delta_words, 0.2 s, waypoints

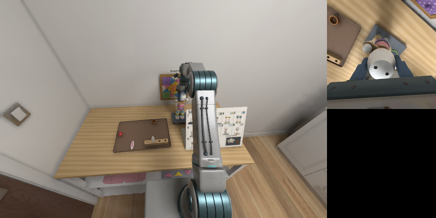R 144 558 703, 0 100 -1, 73 0 69, 59. Base. Camera 1562, 0 70 72, 100 0 0

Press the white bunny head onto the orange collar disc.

R up 5 close 10 B500500500
